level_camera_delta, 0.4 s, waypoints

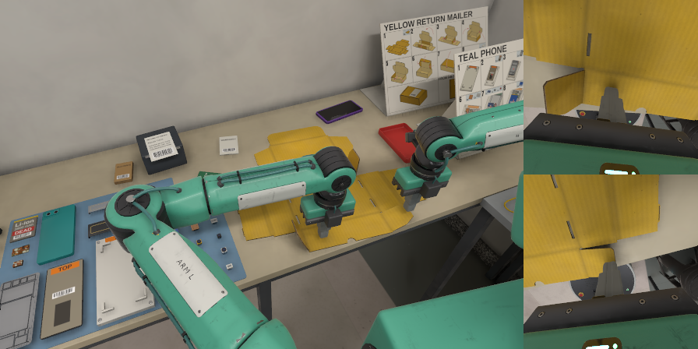R 341 639 528, 0 100 1, 97 0 24, 0. L 125 666 474, 0 100 0, 97 0 24, 0. Base. Camera 687, -2 70 71, 100 3 0

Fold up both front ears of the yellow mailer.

R527493508500500500500 L495510500500500500500 B500500500
